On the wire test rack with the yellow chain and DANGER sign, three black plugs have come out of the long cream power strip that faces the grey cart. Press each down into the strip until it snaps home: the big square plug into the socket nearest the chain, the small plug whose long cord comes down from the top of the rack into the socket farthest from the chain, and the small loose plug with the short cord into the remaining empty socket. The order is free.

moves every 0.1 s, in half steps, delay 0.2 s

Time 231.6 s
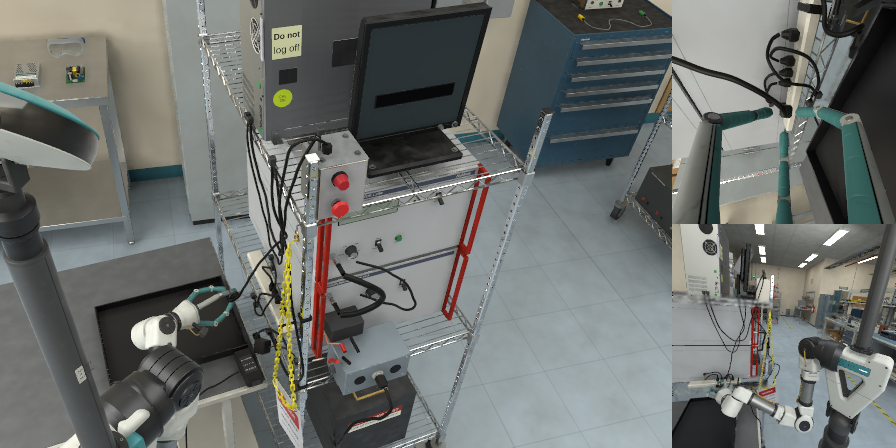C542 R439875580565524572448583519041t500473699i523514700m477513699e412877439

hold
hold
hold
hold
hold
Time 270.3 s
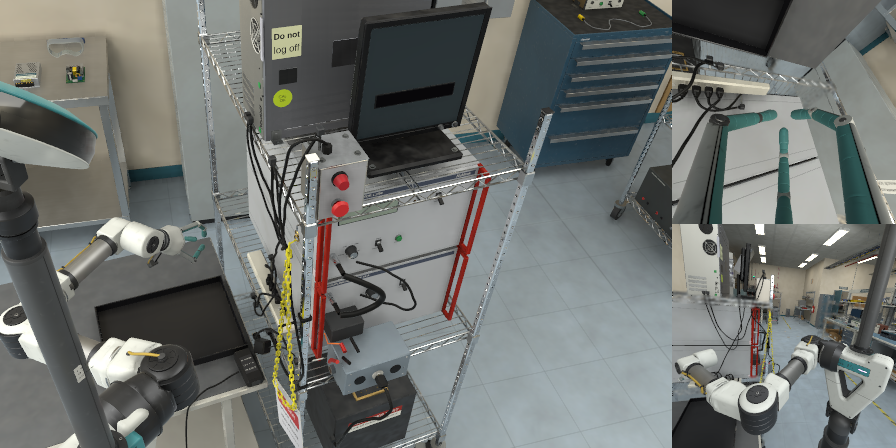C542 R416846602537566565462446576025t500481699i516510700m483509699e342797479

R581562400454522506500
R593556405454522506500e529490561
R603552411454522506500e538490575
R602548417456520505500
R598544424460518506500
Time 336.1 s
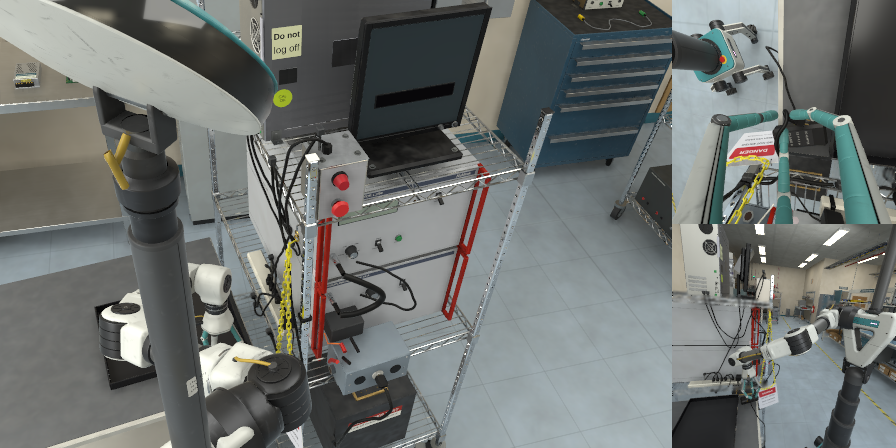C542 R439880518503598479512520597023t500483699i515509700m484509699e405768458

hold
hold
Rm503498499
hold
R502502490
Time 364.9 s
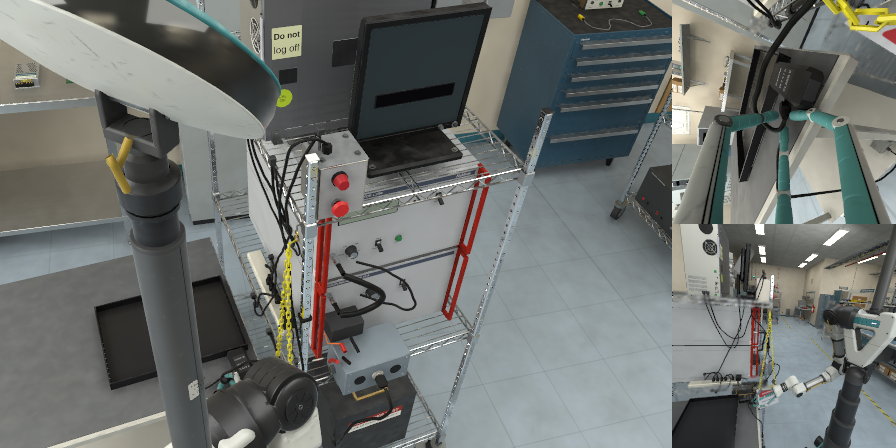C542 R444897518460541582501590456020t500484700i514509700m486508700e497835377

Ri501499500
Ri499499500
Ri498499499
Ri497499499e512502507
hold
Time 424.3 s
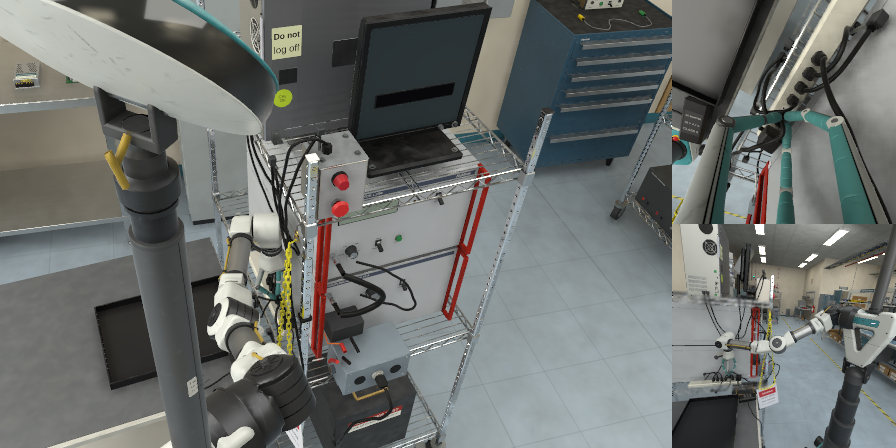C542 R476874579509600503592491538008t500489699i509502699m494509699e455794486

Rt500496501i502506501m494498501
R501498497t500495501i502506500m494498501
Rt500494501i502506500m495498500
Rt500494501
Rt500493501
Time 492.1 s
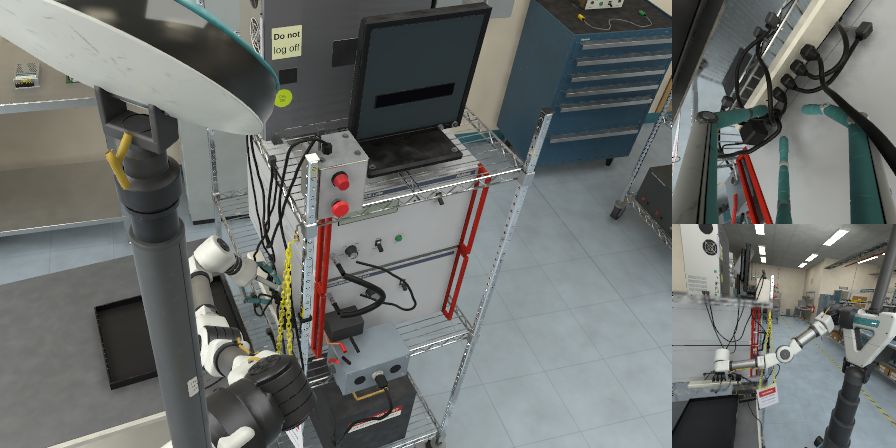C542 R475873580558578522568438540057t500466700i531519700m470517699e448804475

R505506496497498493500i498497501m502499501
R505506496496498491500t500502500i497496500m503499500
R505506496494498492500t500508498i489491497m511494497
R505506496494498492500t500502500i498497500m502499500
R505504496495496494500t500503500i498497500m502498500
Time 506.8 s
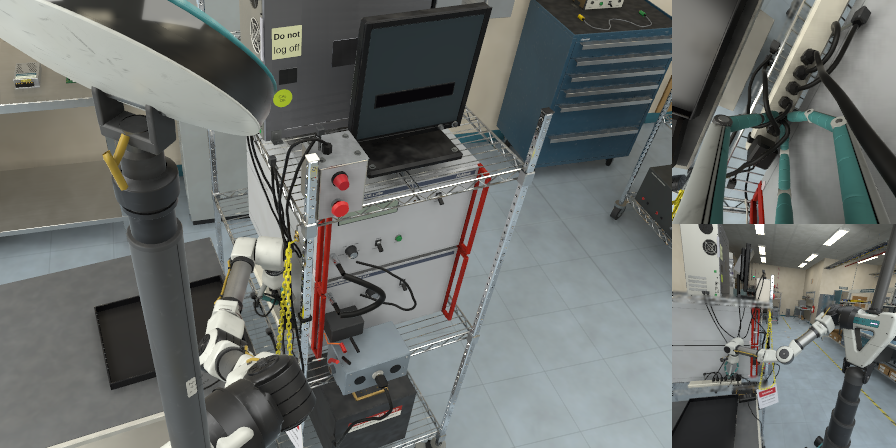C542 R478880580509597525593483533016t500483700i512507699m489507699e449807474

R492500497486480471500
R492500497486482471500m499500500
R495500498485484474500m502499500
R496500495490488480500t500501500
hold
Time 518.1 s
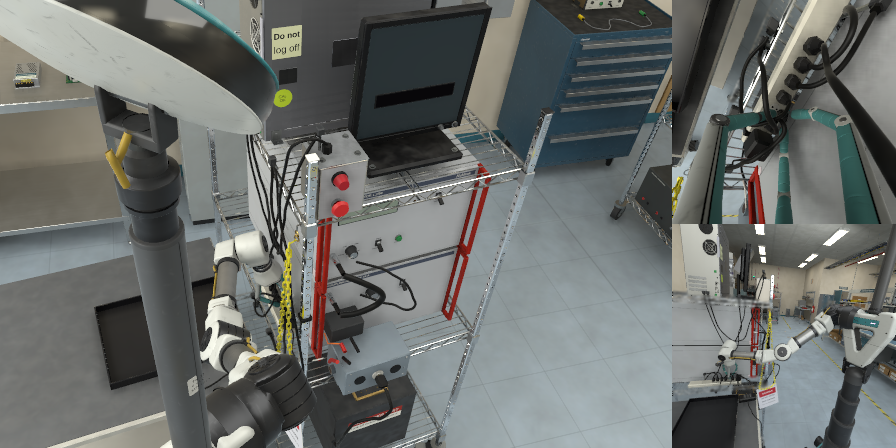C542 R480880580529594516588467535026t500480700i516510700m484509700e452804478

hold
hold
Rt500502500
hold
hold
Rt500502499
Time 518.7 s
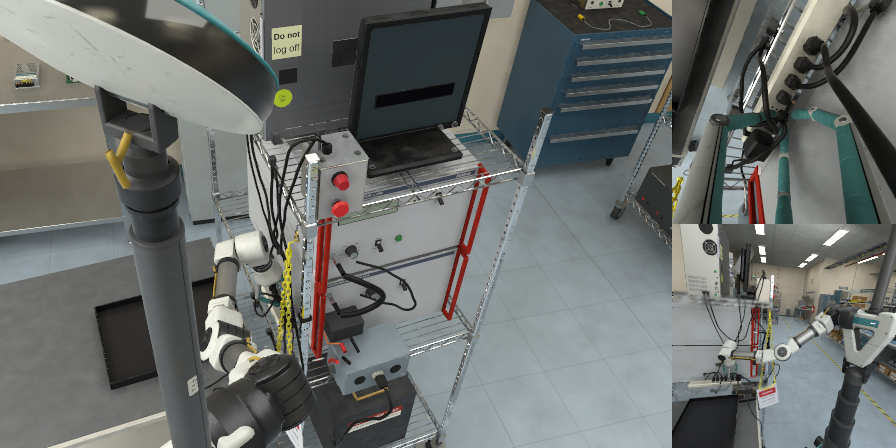C542 R480881580529594516588467535025t500481700i516510700m484509700e452804478

hold
hold
hold
hold
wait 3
Rt500502500
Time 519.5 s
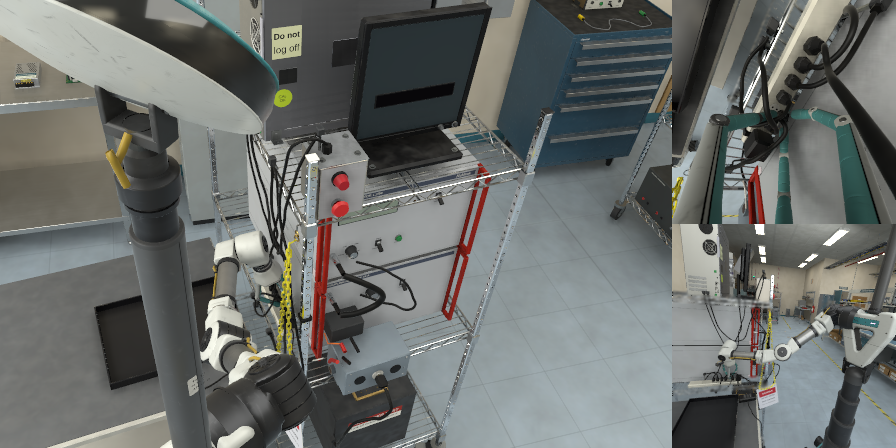C542 R480881580529594516588467535025t500482699i516510700m484509700e451804478

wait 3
R498496496497488490500i499499500
R494496496495478480500i498499499m501499499
R492496497491470471500i499499500m501499500
R491498495490468469500i499499500
R494498496488470470500t500505498i494496498m506497498
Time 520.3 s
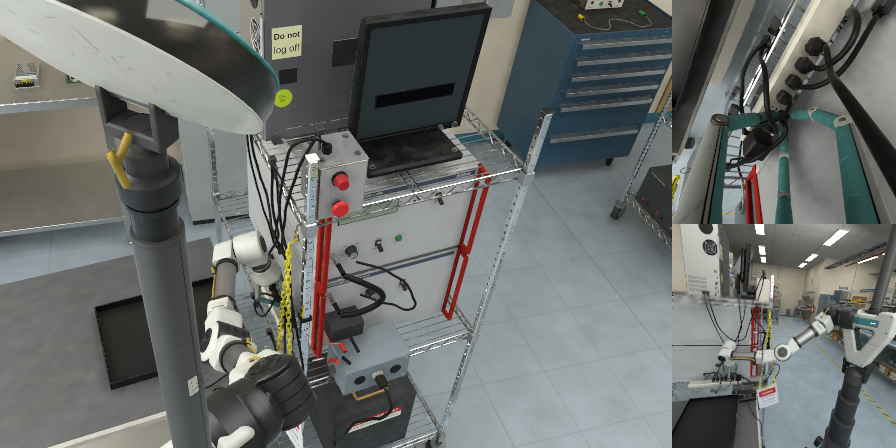C542 R480880580532593516585464539023t500482700i516509700m484509699e451804477

R495500494489474472500t500501500i499500500m501500500
R497498493488476475500
R497498493489478477500i501501501m499501501
R498498492490480478500t500504499i494496498m506497498
R498498492490484480500t500500501i500499500m500499500
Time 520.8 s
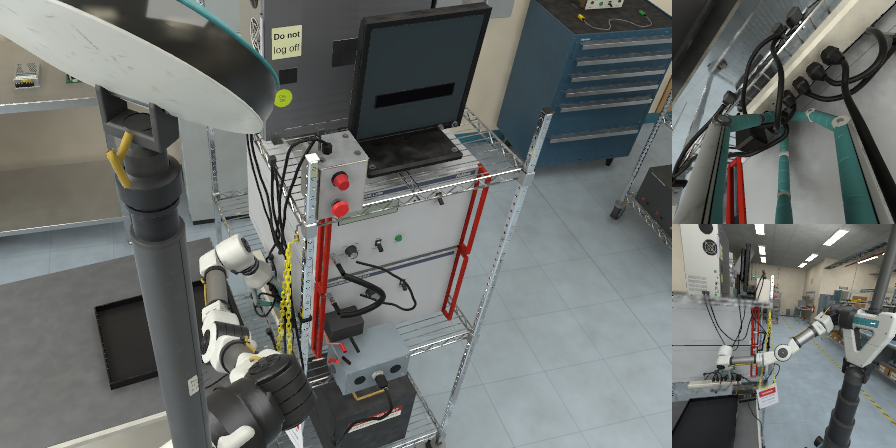C542 R480880580546587517568453557018t500485699i513508699m487508699e452804478

R503498492493490486500t500499501i501501501m499501501
Ri503501501
hold
Rt500499500i499498500m503498500
Ri496497500m505497500
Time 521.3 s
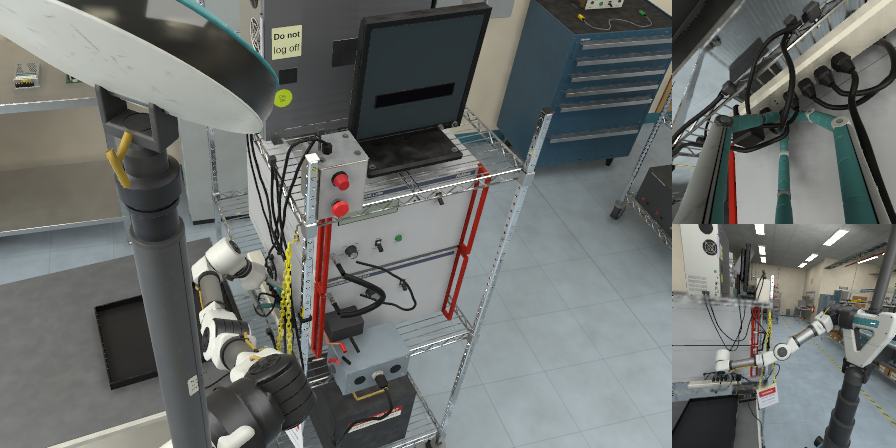C542 R479880580555582517556449565016t500486699i512508699m487508700e452802479

Rt500499500
Rt500502500i498498499m502498499
Rt500507498i492495496m508495496
Rt500511496i487492494m513492494
Rt500510497i488492495
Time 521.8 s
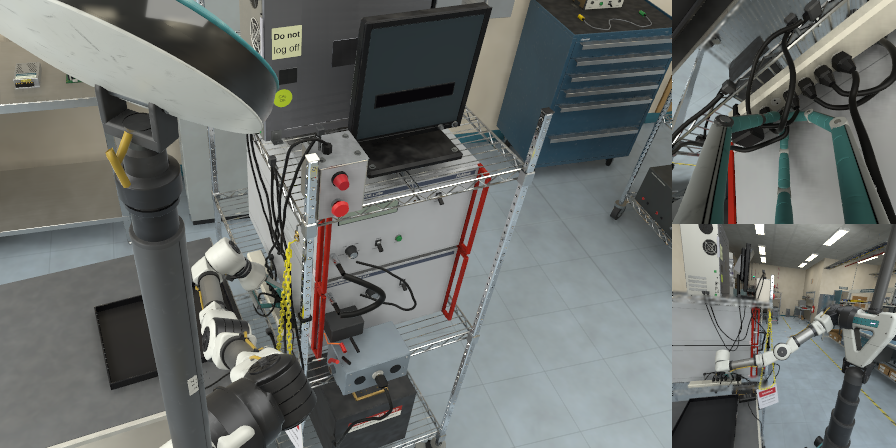C542 R480880580555582516556449566012t500487699i511507700m490506700e452802480

hold
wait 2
R500494496505506511500
R502490495510512520500
R503486496514518529500
R505486497516520532500
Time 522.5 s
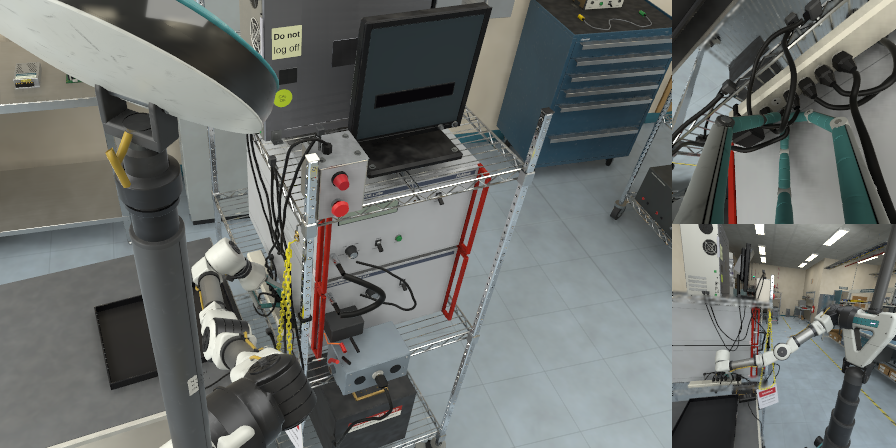C542 R480880580555582516556449565011t500488699i510507699m490506700e452802479

R507486497514522533500
R505486497512520534500
R505486497510520535500
R506488499508520536500
R506490499504518536500
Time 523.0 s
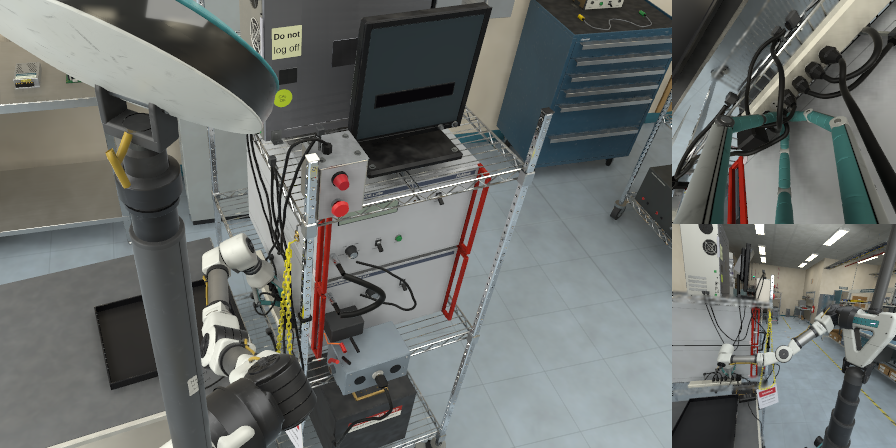C542 R479880580539590518574457553011t500487699i510505699m491506699e451805476

R504490498501518535500
R504490498500516533500
R504488498500514531500
R503490496499512530500
R503490496498510528500t500508498i493496498m504497499
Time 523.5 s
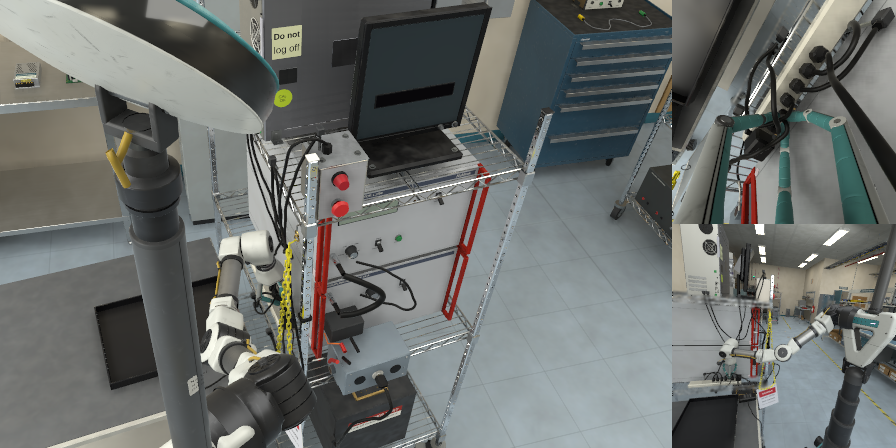C542 R479880579520597517587475542006t500487700i508505698m496504697e451804477

R501492497497508526500
R500494496497506521500
Rt500510496m505496498
R502496495
R501498497500500504500
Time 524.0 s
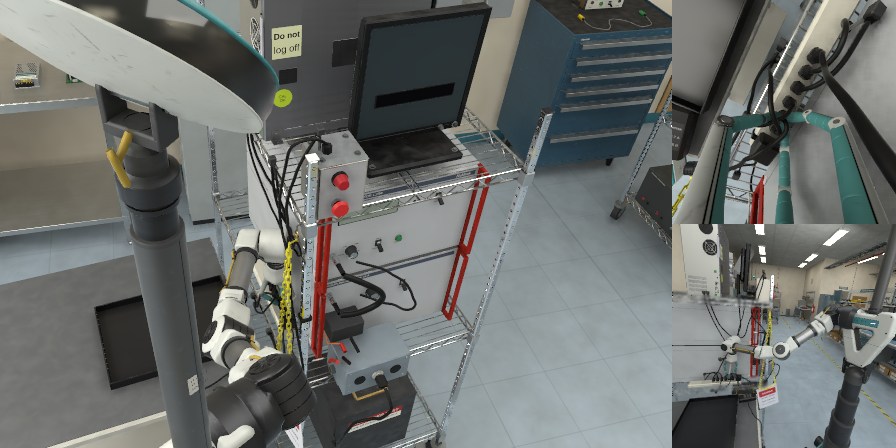C542 R478880579504599515593491536007t500486700i508505699m496504698e453802480

R501500497
R501502497500498500500
R503502496500496500500
hold
R501502497
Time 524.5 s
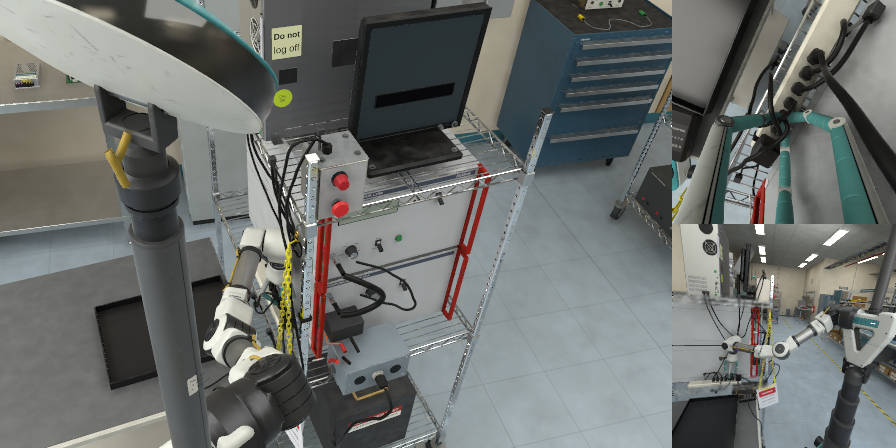C542 R478880579501599515593494535007t500487700i508505699m496504698e454802480

hold
hold
hold
hold
hold
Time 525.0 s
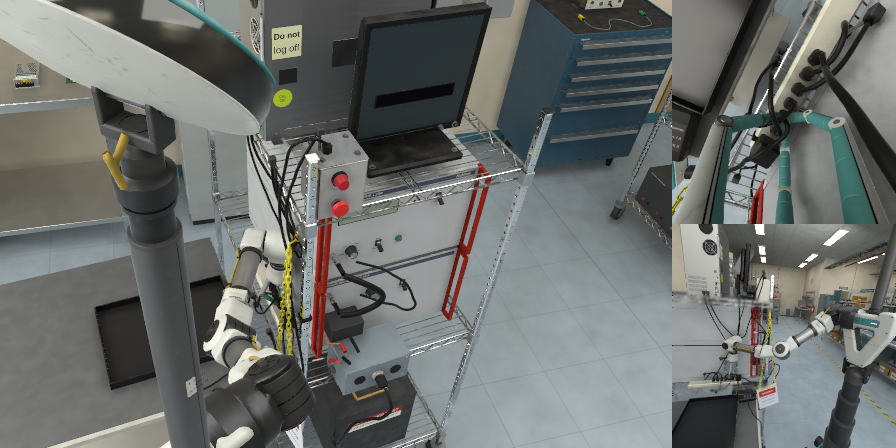C542 R478880579500599516593494537007t500487699i508505699m496504698e454802480

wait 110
R500498496
R498492496t500509497i492495497
R498492496496500500500
R496492495494500501500
R497496495494500501500
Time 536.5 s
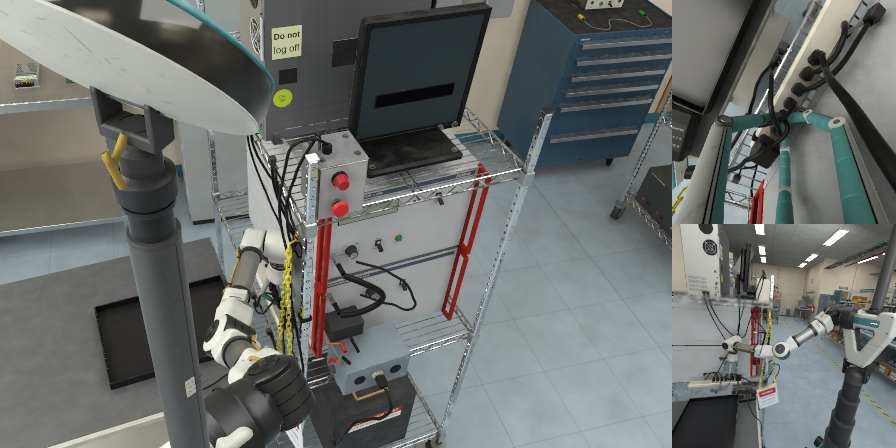C542 R477880579500599516593494537007t500487700i508505699m496504698e454802480

R497500495
R497504495
R497506495
hold
hold
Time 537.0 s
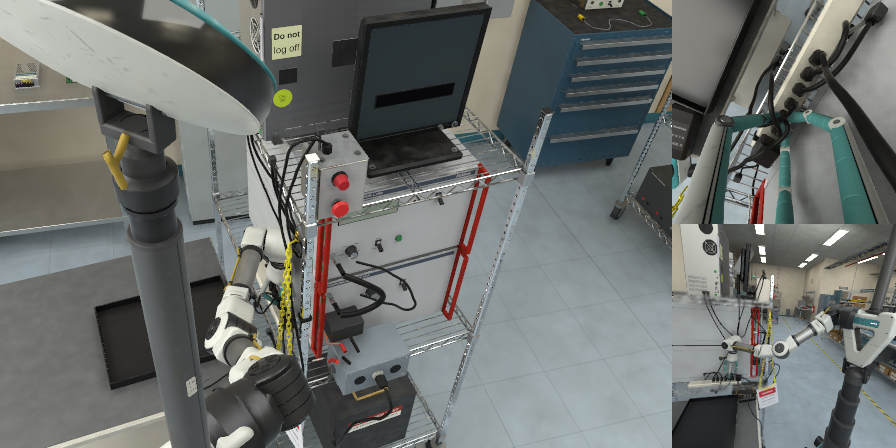C542 R477880579499599514593495537007t500487699i508506699m496505698e454801481

hold
hold
hold
hold
hold
R498504496
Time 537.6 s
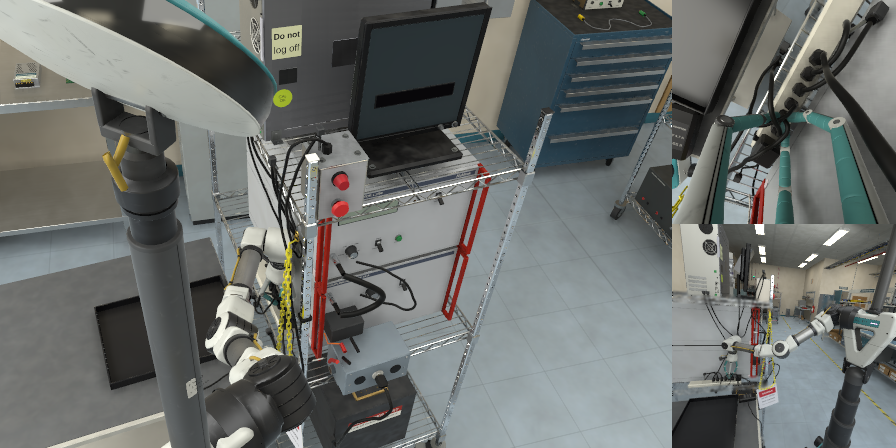C542 R477880579500599514593495537007t500487699i508506699m496505698e455801481

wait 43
R498508496
R500510496
R502512495
R505512496499500498500
R505514496500500496500
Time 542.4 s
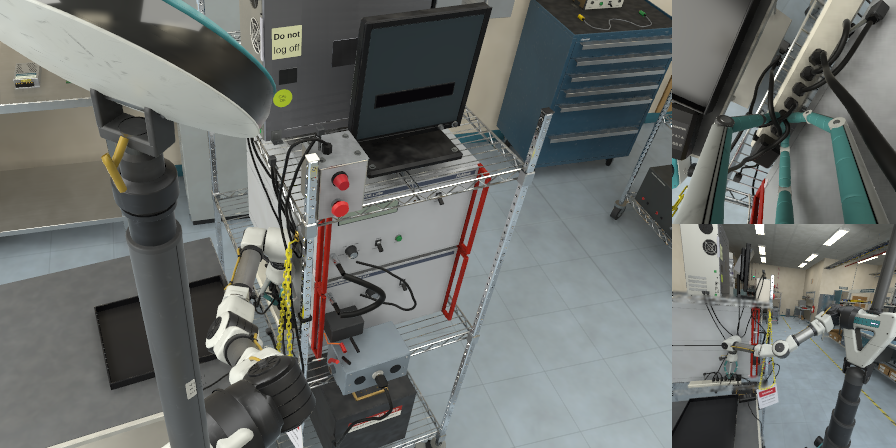C542 R477880579500599514593495537007t500487699i508506699m496505698e455801482

R506514495
R506516495500500496500
R506516495500500496500t500510497i492494497m506495498
Rt500511497i490493496m508494497
Rt500512496i489492495m509493496
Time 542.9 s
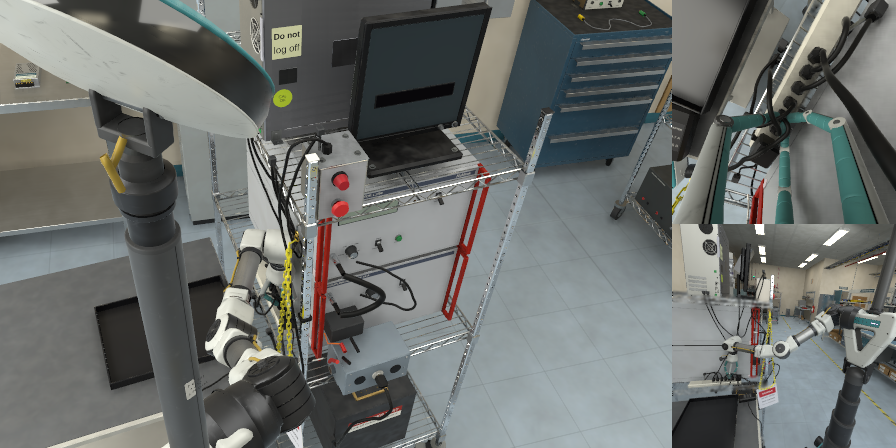C542 R478881579501599515593493536007t500487699i508506699m495504698e455802481

Rt500513496i488492495m510493496
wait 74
R505516493t500515496i486490494m512491495
R508520494496502497500t500517495i483489493m514490494
R508522494498504496500m515490493
R509524491498506496500i483489492
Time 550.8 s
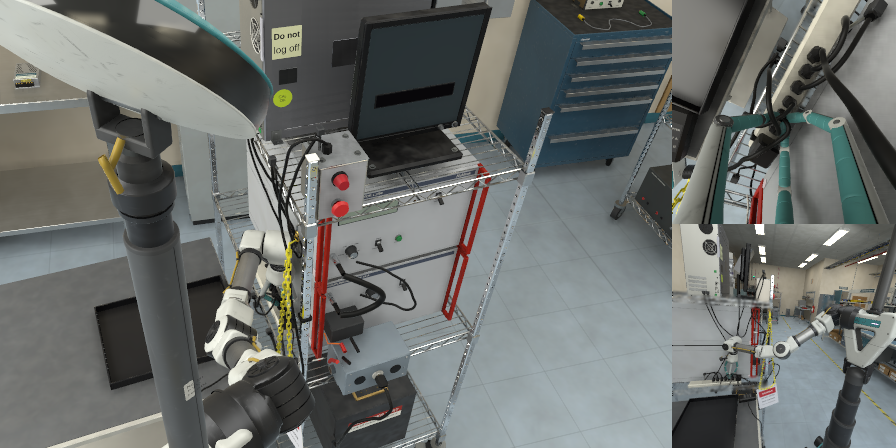C542 R478881579502599516593492536006t500487699i508505698m496504697e455802480

R509526491498506496500t500518494
R508528494
hold
hold
hold
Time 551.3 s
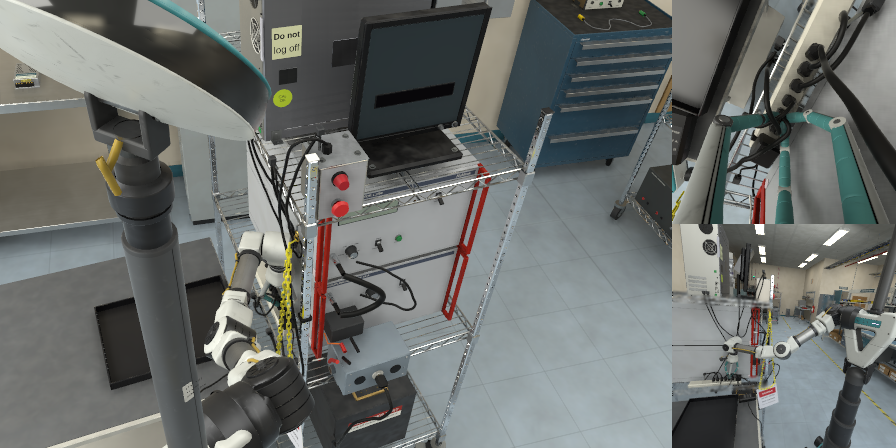C542 R479881579503599516594491533006t500486699i508505698m497504697e455803480

R508530494497502499500t500520494i479488491m517489493
R508534494t500523492i476486489m519487490
R508536494497504499500m520487490
R508540494
hold
R508540494496502497500
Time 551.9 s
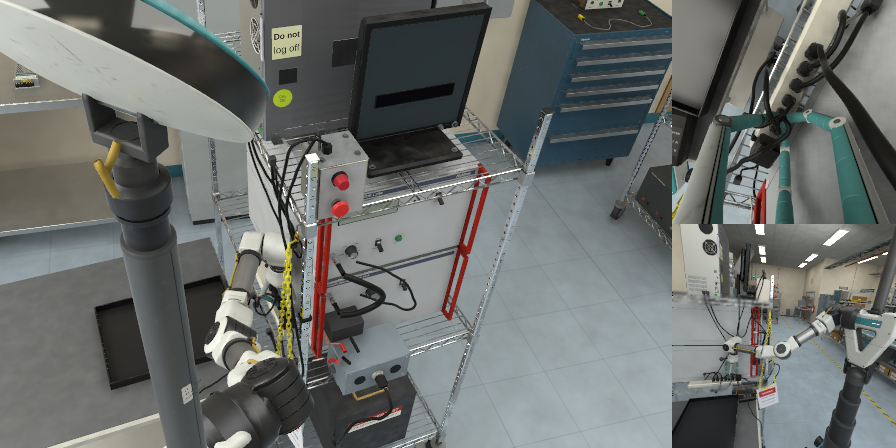C542 R479881579503599517594492532006t500486698i508505698m497504697e455802480

hold
hold
hold
hold
R509544496
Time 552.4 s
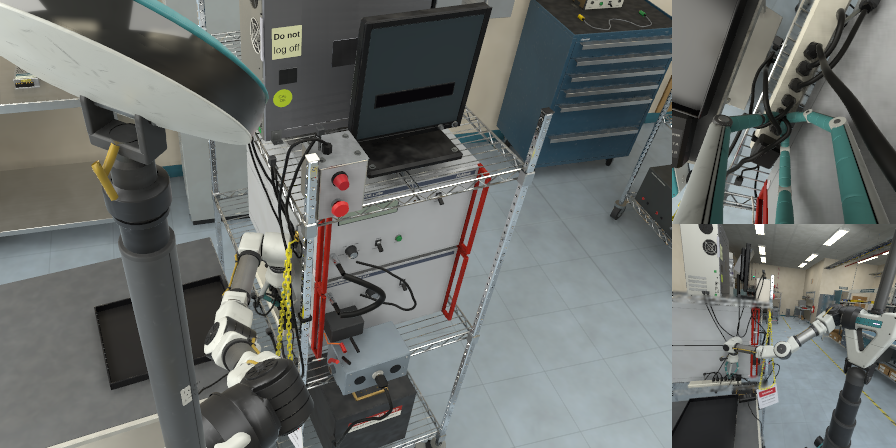C542 R479881579503598517595491531006t500487698i508505698m497504697e455802480

R509546496
R509548496495502498500
hold
hold
hold
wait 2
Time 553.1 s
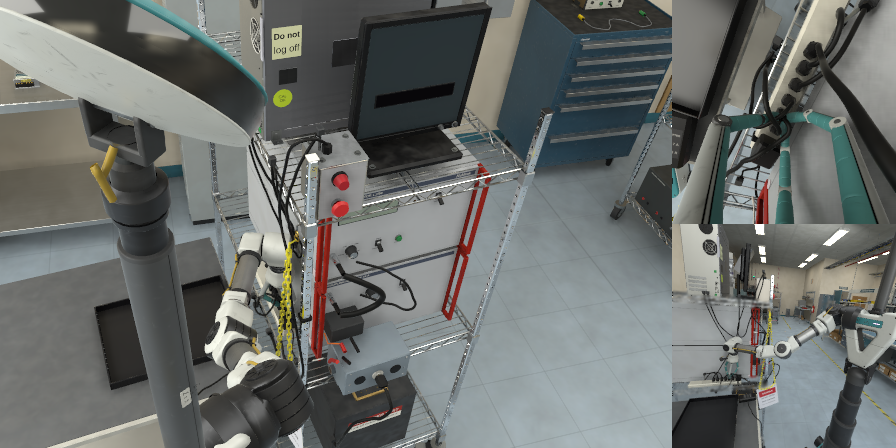C542 R479882579503598517595491530006t500487698i508505698m497504696e456802481

R508550494
R508552494
R508554494
R508556494
hold
hold
R506556495495500498500
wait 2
R506546495t500521494i477487490m517487492
R506538495t500520494i479488491m516488493
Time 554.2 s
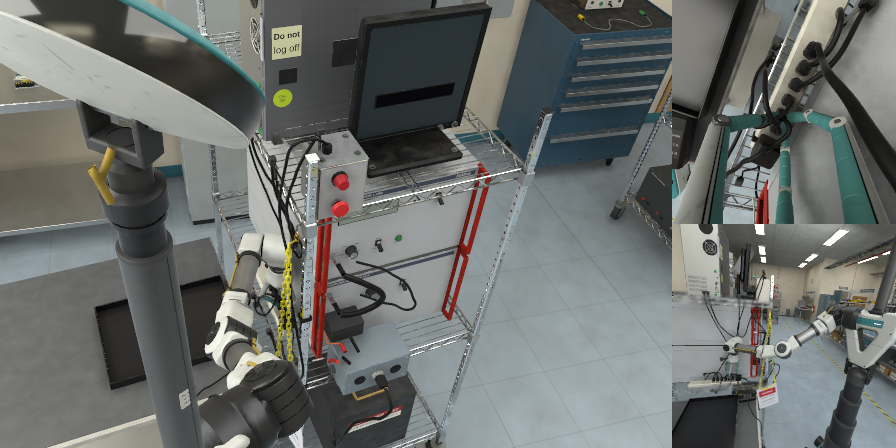C542 R479882579503598517595492530006t500487698i509505698m497504696e456802481

R505528496t500519495i480488492m515489494
R505518496t500518495i481489492m514490494
R503510496496500497500m513490494
R503504496i482489493m513490495
R501502497t500517495
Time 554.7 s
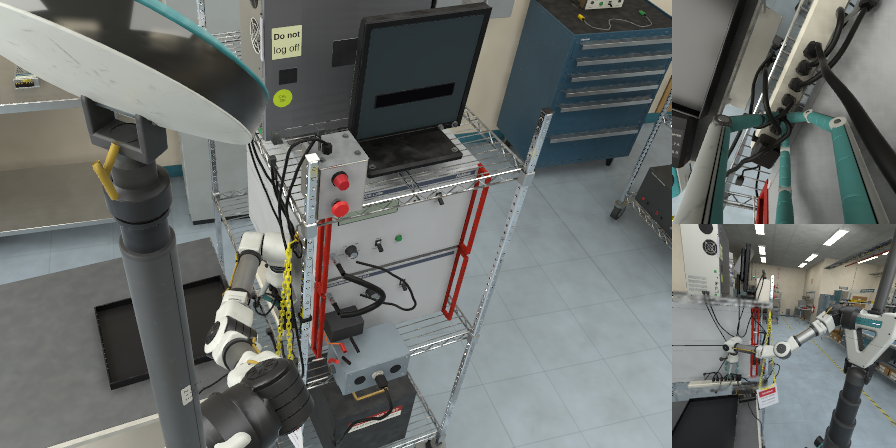C542 R479882579503599516595492530006t500486698i508505698m497504696e455802481

R503500496i483490493m512490495
R501500497
hold
hold
R501498497
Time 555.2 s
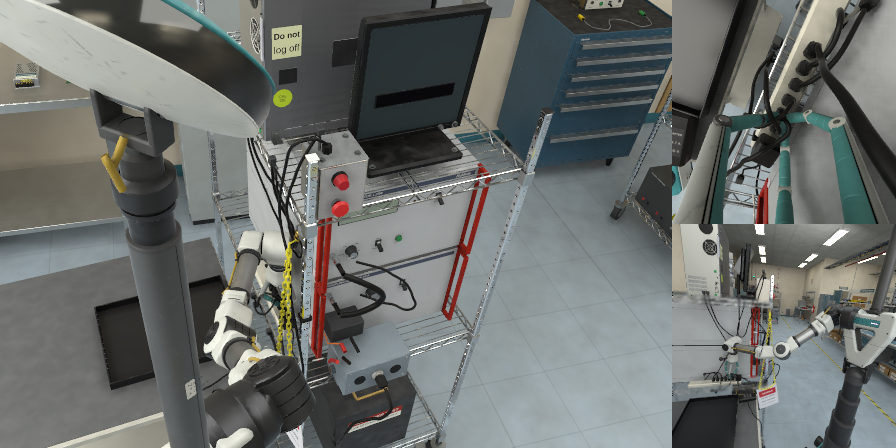C542 R479881579504599516595492530006t500487698i508505698m497504697e454803480

R501494497
R501492497e499490507
R501490497
hold
hold
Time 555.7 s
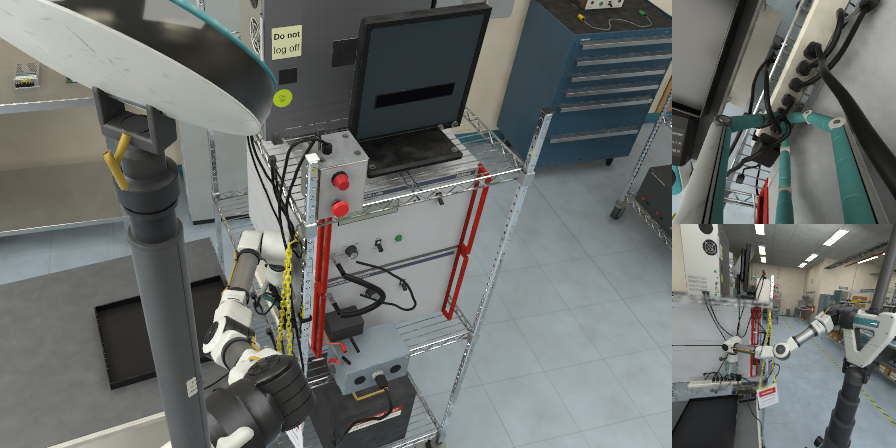C542 R479881579504599515595492530006t500487698i508506699m497504697e453803479

hold
hold
hold
hold
hold
R501494497499498498500t500515496i487490494m511492495
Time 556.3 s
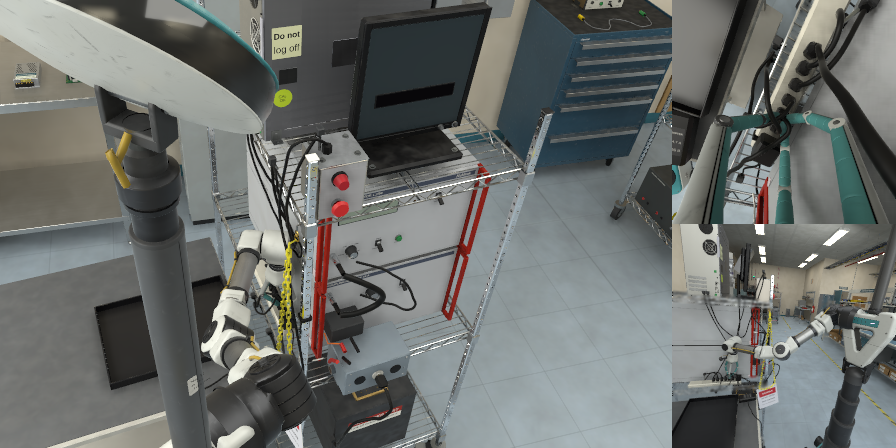C542 R479881579504599515595491530005t500487699i506506698m497504697e453802479

R501496497498496496500t500509498i493494497m504496498
R499496498499496494500t500499500i504500500m493502501
R497496499500496491500t500499500i506501501m491503502
R497496499501496488500t500495500i511504501m487505502
R496494497500494487500t500498500i507502501m491503501
R496494495499494485500t500497499i505502500m491503500
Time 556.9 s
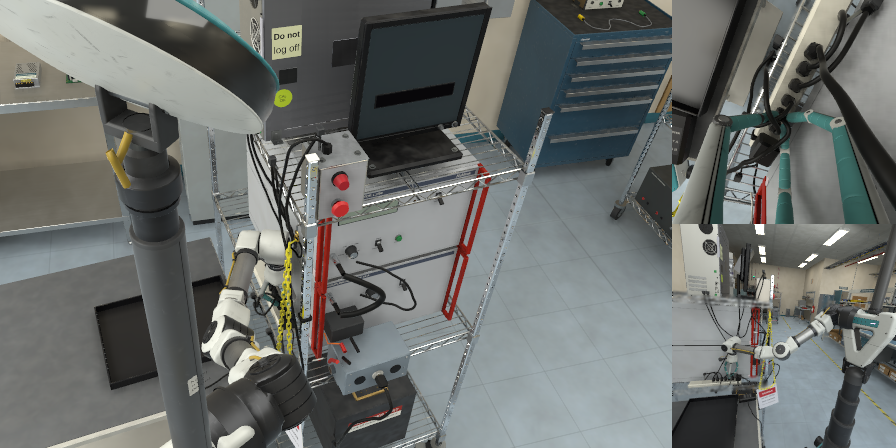C542 R479881579507599515594489532015t500484700i511507699m490508699e453802479

R496496495501494484500t500498499i502501500m494502500
R496496495502494481500m495501500
R496496495501496479500t500498500i501501500m501500500
R496496495500494478500m503499500
R494496496499494476500t500498500i501501500
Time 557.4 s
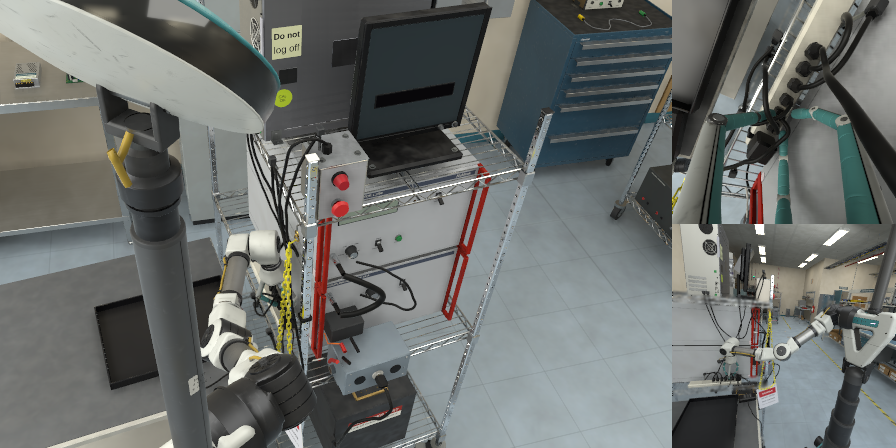C542 R479880579517597516591478536031t500479699i518510699m478511700e452803478

R494496496501494475500
R494494496499494476500i501501500m501500499
R494494496499494476500m502500499
R494492496499494476500t500499501i501501500m501501499
R494492496499494474500
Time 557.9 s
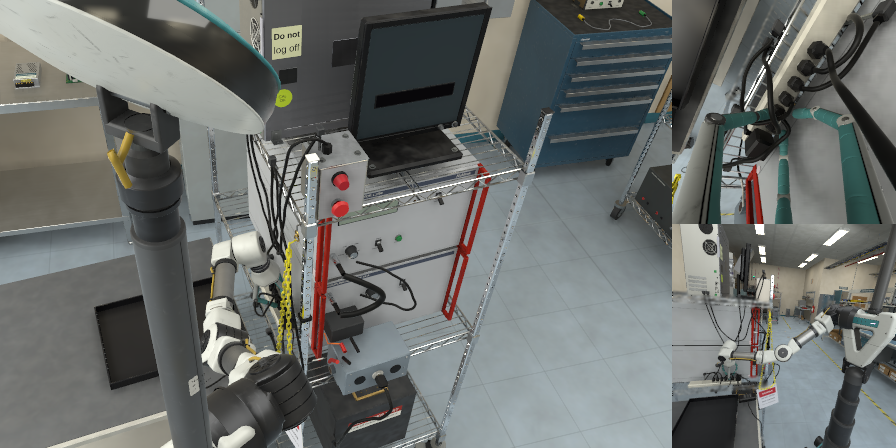C542 R479880579531593517585464539033t500477699i519511699m479511700e450804477

R492490497499494476500t500501500
R494490496500496482500t500501500m502500499
hold
Ri501500500m503500499
Rm504501499
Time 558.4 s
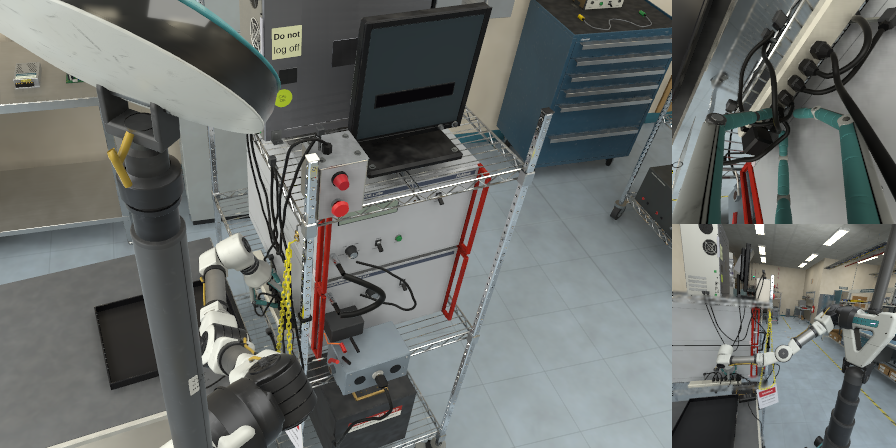C542 R479879580544588517577453542035t500476700i520512700m478511700e450804476

R500492496499500498500
Rt500500499
hold
Rm504501499
Rm505501498
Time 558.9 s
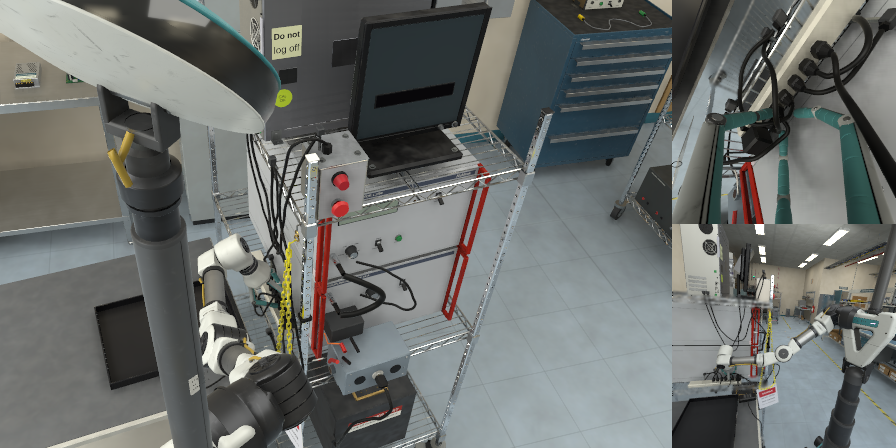C542 R479879580545587517577452542035t500476699i520512700m478511700e450804476

Rt500497500i504501500m502503498
Rt500496500i505502500m501503498
R498492496501500497500t500496501m500503499
R496492497502498495500t500493500i506503499m497503499
R495490498502498490500t500494500
R494488496502496490500t500495500i508504500m494503500
R492486497504498489500i507504500m494503500
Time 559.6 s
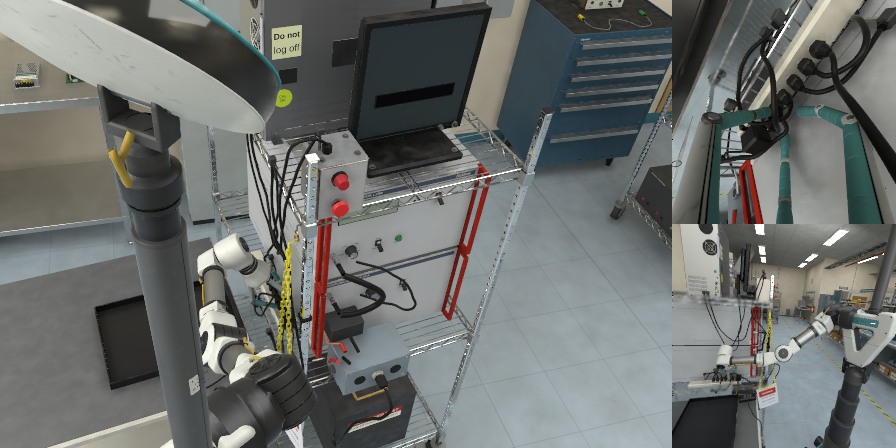C542 R479879580546587518576451542045t500471700i525514699m477516699e450804477

R492484497504498489500t500497500i508504500m494502501
R492482497505500491500t500497500i506504500m496500501
R492480497505500491500t500495500i506504500m496500501
R491480495t500496500i505503500m497501500
R491478495504500494500t500496500i506503500m496502500
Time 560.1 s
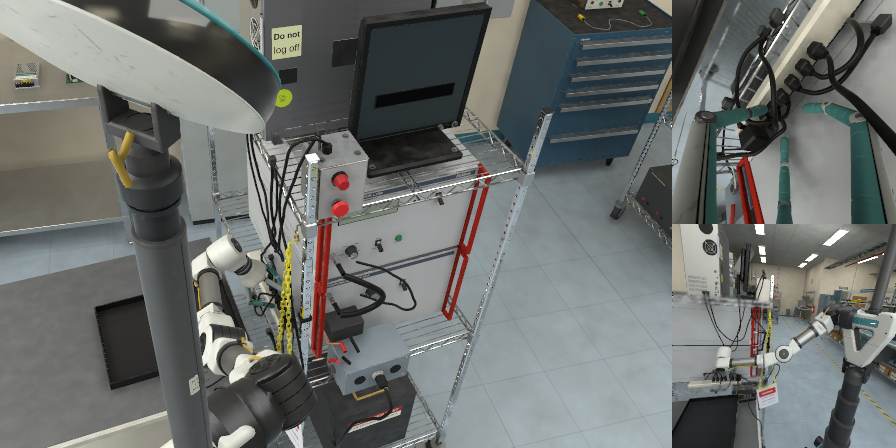C542 R478877580552583519572445542063t500464699i535520699m468519699e449804476

R488478494505502496500t500497500i506502500m497502500
R487476495t500495500i508504500m495503500
R484476494504502498500i506502500m497502500
R484474494t500495500i507503500m496502500
R485474492503502501500
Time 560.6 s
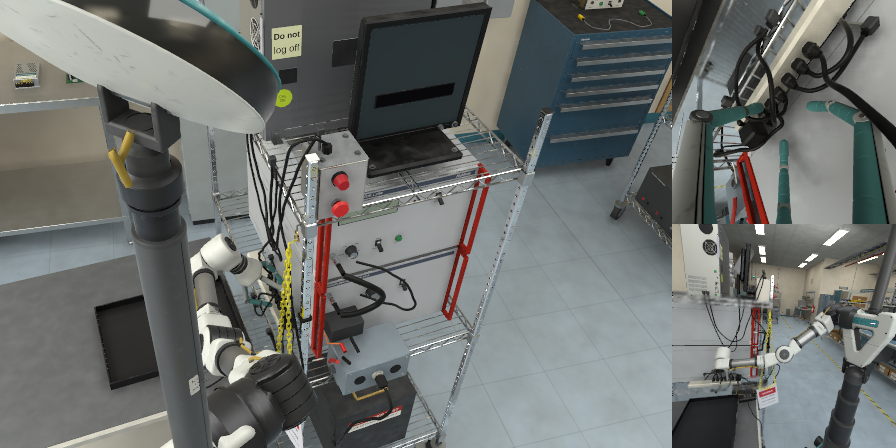C542 R477874580555581520571442540076t500457699i541524699m463521699e448804476

R487470491i504501499m498501500
R487468491503500501500i502500499
R489462492
R491462491504498500500i501500500
R494468492
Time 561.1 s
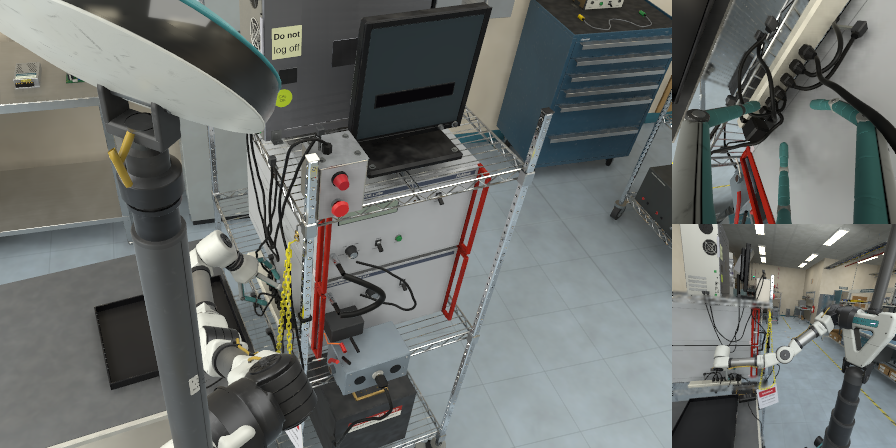C542 R474870580555581520572442539084t500452699i544526699m459523699e446804475

Ri500499500
R497484495
Ri501500500
hold
hold
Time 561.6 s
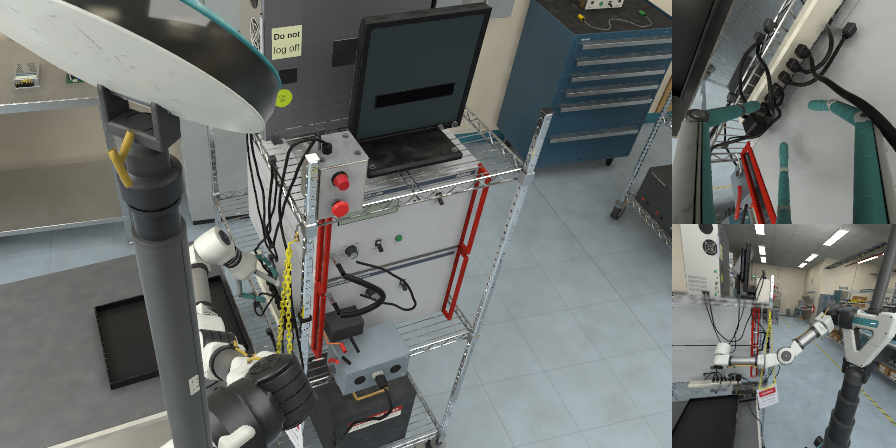C542 R473866579554581521572442538082t500452699i542524700m459523699e444805473

hold
hold
hold
hold
hold
hold
hold
hold
hold
hold
hold
Ri502502499
hold
hold
hold
Ri503501500
hold
hold
Ri503501500
hold
Ri503500500
hold
hold
hold
hold
hold
hold
hold
hold
hold
hold
hold
hold
Ri502501499
hold
hold
hold
hold
Ri503502500
hold
hold
hold
hold
Ri503501500
hold
hold
Ri502500500
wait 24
Ri502501499
hold
hold
hold
hold
hold
Ri503502500
hold
Ri504502500
hold
Ri503501500
hold
hold
Ri503500500
hold
hold
hold
Ri502501500
hold
Ri501501499
hold
hold
hold
Ri503501500
hold
hold
hold
Ri503501500
hold
hold
hold
hold
hold
hold
hold
hold
R477488484i502500499
R455484471504498498500
R426476452
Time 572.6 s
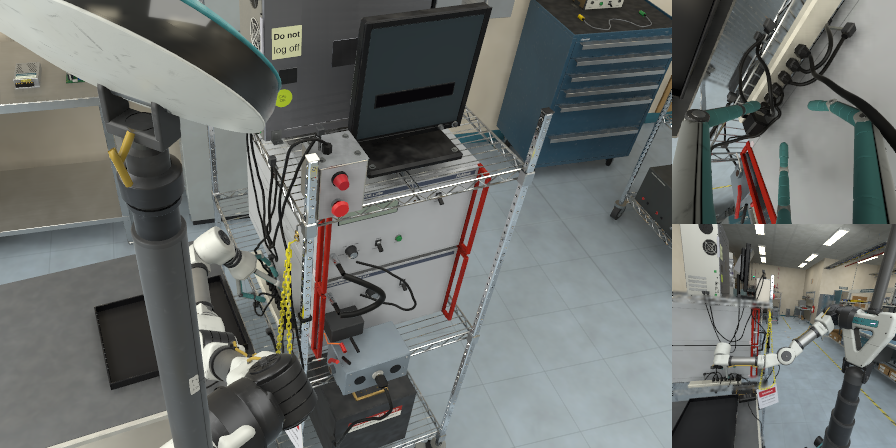C542 R473865579554581521572442538082t500452699i541524700m459523699e444805473

R402466436505498497500
R386454430i504501500
R379444430504498498500
R390444433i499500500
R401446441498500501500i498500500
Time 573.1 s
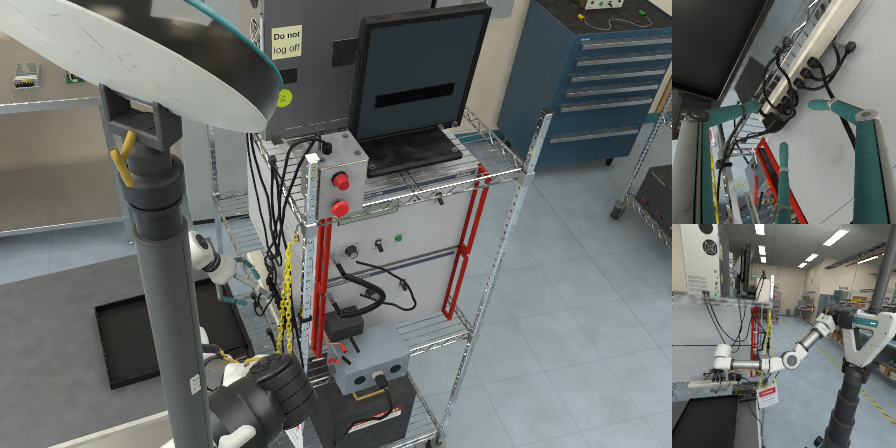C542 R458860570555580523571440537083t500452699i543524699m459523699e437807465

R414450451e450474475
R426456458
R441462464
R453470472
R470478479
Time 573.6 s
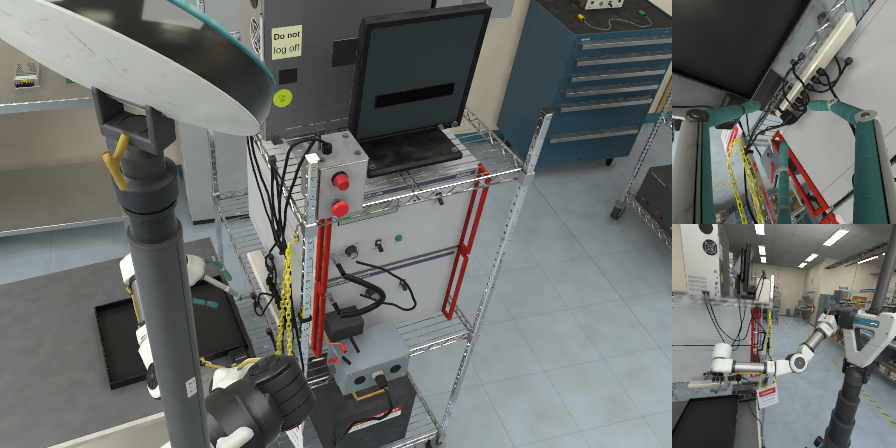C542 R440851560555581523571441538083t500452699i542524699m459523699e426804457

hold
hold
R498496496501500502500
hold
hold
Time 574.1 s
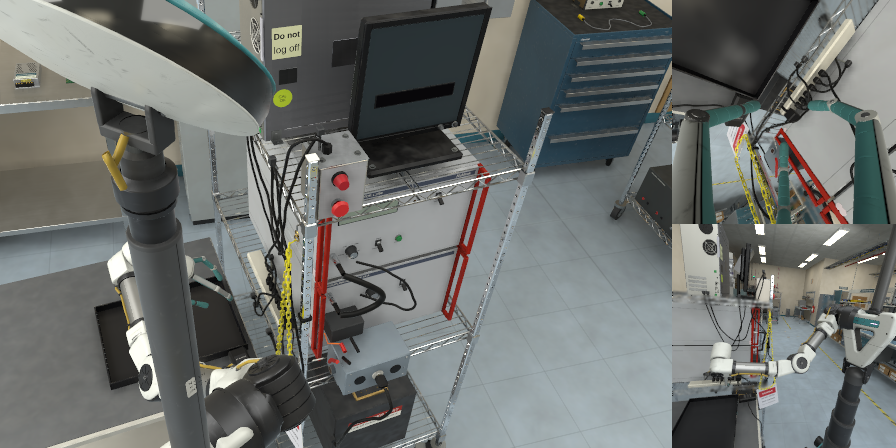C542 R435848557555581523571441538083t500452699i542524699m459523699e423802455

hold
hold
hold
hold
hold
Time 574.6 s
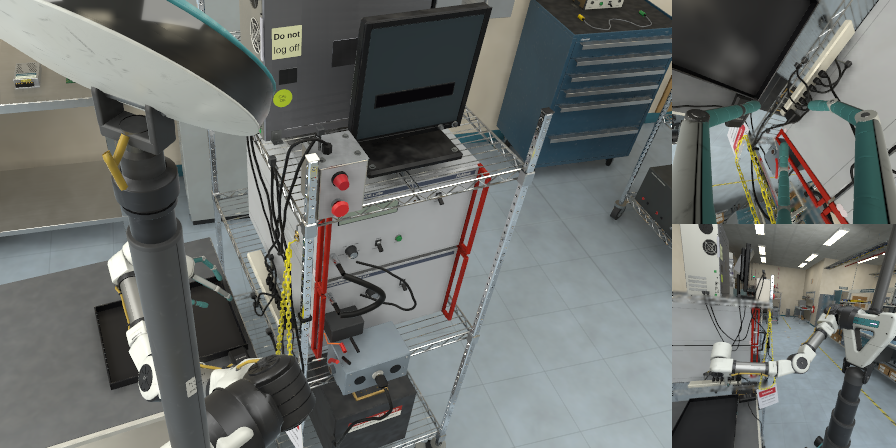C542 R435848557554581523572441538083t500452699i542524699m459523699e423802455

hold
hold
hold
hold
hold
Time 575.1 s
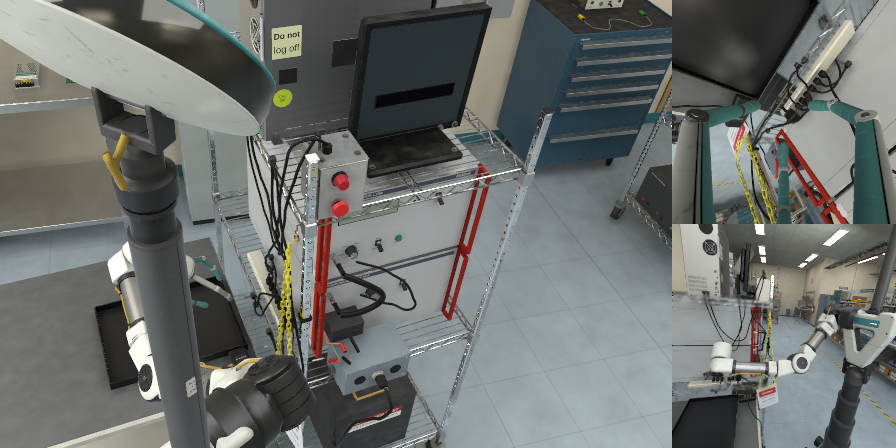C542 R435848557554581523572441538083t500452699i542524699m459523699e423802455

done
